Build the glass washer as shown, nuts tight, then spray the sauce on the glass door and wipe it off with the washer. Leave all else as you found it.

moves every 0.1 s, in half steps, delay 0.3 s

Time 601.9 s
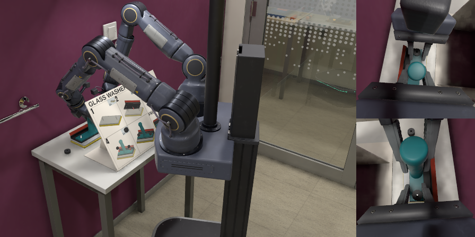C529 R413724636474588460416499554031e456599659 L406713629527587541584500445030e435609567

R509500533
R484498519
R471500494
R472500469
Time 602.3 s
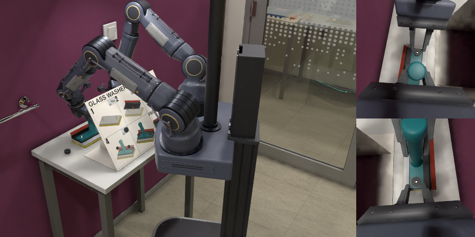C529 R418724644474588460416500554030e459598665 L407713630527587541583500445030e435609567

R469498455
R470498457500502502500
R493498466
R515498477
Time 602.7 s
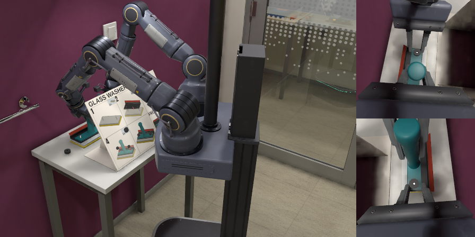C529 R414724643475588460415500553031e457599662 L406713629526587542585501447030e435609566

R530498502
R531498527
R533498540
R528500541
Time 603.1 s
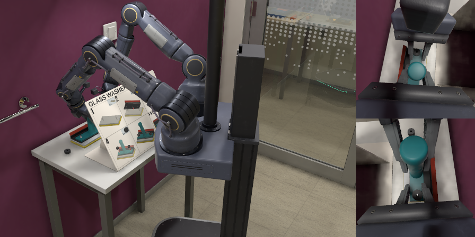C529 R412724636474588460416500554031e456599659 L406713629527587541584500446030e435609567

R506500532
R485500521
R473500492
R472500469
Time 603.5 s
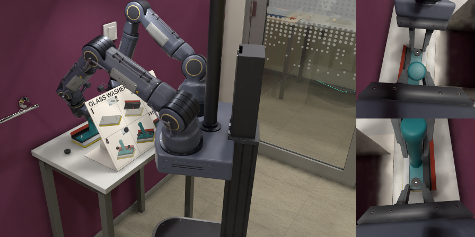C529 R418724644474588460416500554030e459599665 L407713630527587541583500445030e435609567

R469500455
R468498458
R479498473
hold
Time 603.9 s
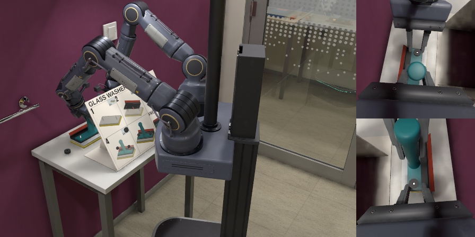C529 R413724642475588459415501553031e457599663 L406713629526587542584500446030e435610567

hold
hold
R510498492
R523498487
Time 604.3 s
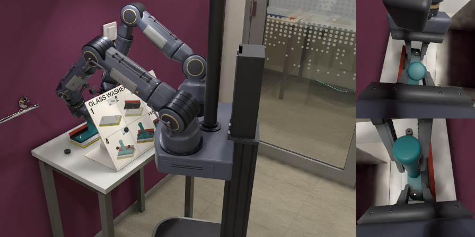C529 R410724637475588459416500554031e455600659 L406713629526587542584500446030e435609567

R530498504
R531498527
R532500542e512496521
R528500541
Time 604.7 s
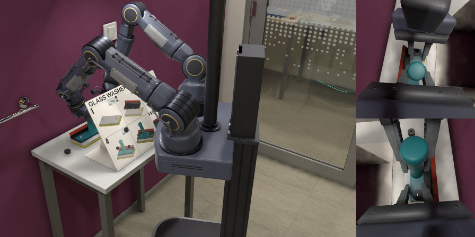C529 R412724636474588460416500554031e456599660 L406713629527587541584500446030e435609567

R507500532
R483500521
R473500494
R472498469
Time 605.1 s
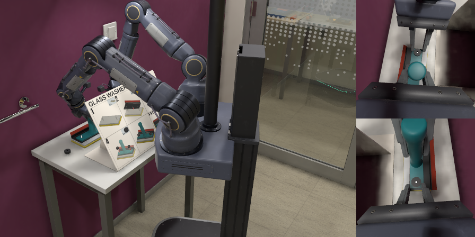C529 R418724644474588459416500554030e459598665 L407713630527587541584500445030e435610567

R469498455
R469498455
R493498466
R515498479
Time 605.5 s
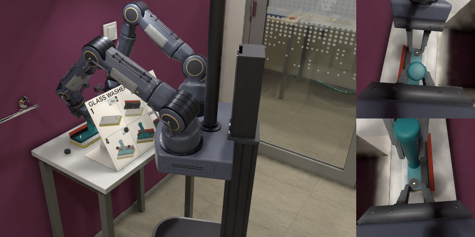C529 R413724642475588459415501553032e457599662 L406713629526587542584500447030e435610566

R530498504
R531498525
R533498540
R526498540
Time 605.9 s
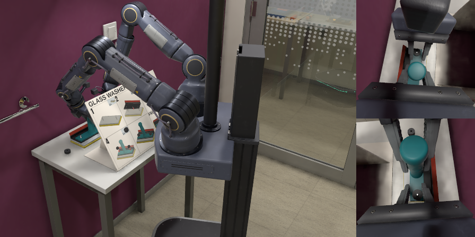C529 R413724636474588460416500554031e456599659 L406713629527587541584500445030e435609567

R507500532
R484500519
R473500494
R471498471
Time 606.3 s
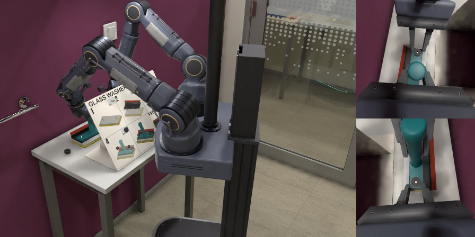C529 R418724643474588459416500554030e459599665 L407713630527587541583500445030e435610567

R469498455
R469498455
R493498466
R515498477
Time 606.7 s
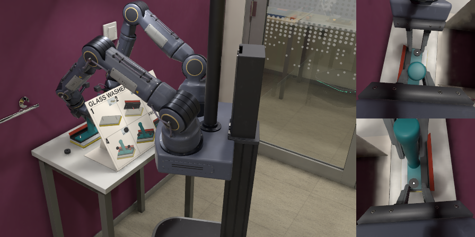C529 R413724642475588459415501553031e457599663 L405713629526587542585501447030e435610566

R530498502
R531498527
R533500540
R526500540
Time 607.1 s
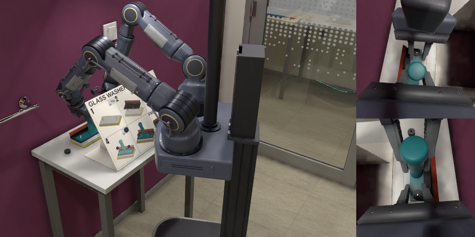C529 R412724636474588460416500554031e456599660 L406713629527587541584500446030e435609567

R506500532
R484498519
R473500494
R472500469
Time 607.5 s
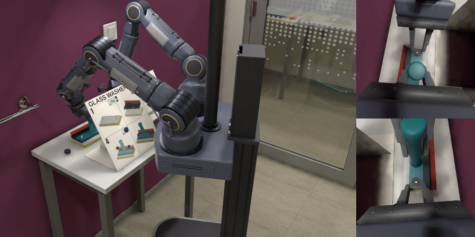C529 R418724644474588460416500554030e459599666 L407713630527587541583500445030e435610567

R469500455
R468498448
R489498463
R513496476
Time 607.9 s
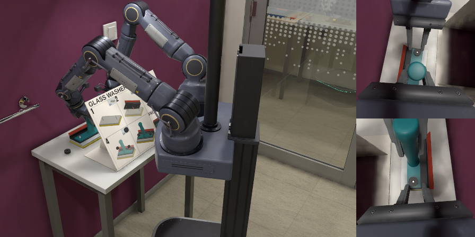C529 R414724643475588459415501553032e457599663 L405713629526587541585500447030e435610566

R528498504
R529498527e510496519
R532500542
R529500545
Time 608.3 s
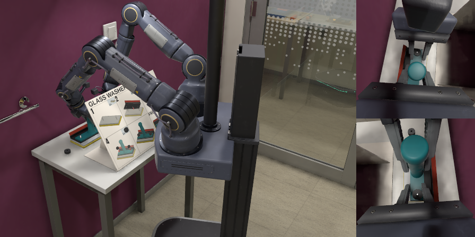C529 R413724636474588460416500554031e456599660 L406713629527587541584500446030e435609567

R507500532
R484500519
R471500492
R470498469
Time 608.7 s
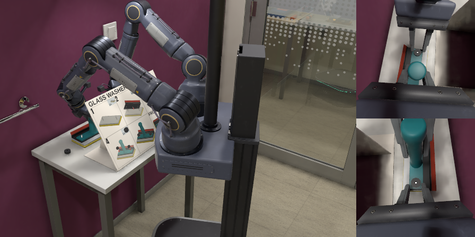C529 R418724644474588459416500554030e459598665 L407713630527587541584500445030e435610567

R469498455
R468498446
R484498450
R510500473
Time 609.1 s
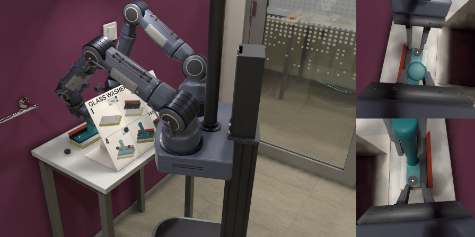C529 R414724644475588460416500554031e457599663 L405713628525588541585500447030e435609566

R526498501
R529498527
R533500540
R530500543
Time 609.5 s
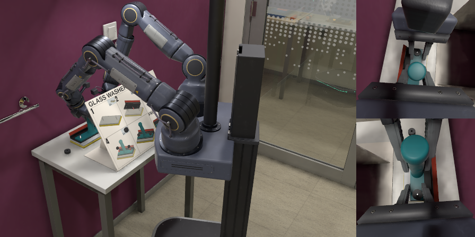C529 R413724636474588460416500554031e456599659 L406713629526587541584500446030e435609567

R507498534
R484498519
R478500489
R485500464
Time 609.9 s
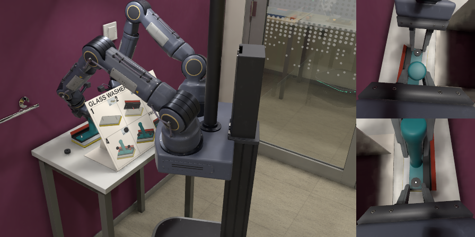C529 R418724644474588459416500554030e459599666 L407713630528587541584500445030e435610567

R491500463
hold
hold
hold
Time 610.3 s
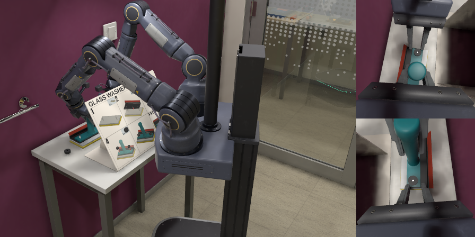C529 R415724643475588460416500554030e458599664 L405713628526588541584500446030e435610567

hold
hold
hold
R502498500
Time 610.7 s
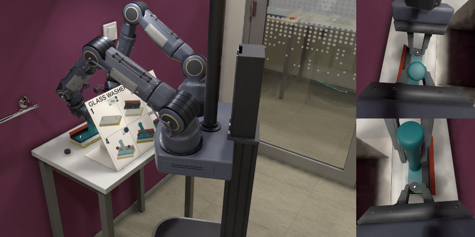C529 R414724641474588460416500554030e457599663 L406713629526587541584500446030e435609567

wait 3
R503500497507474495504
R503500495514450493500
R502500492511440496500
R505500497504442499466
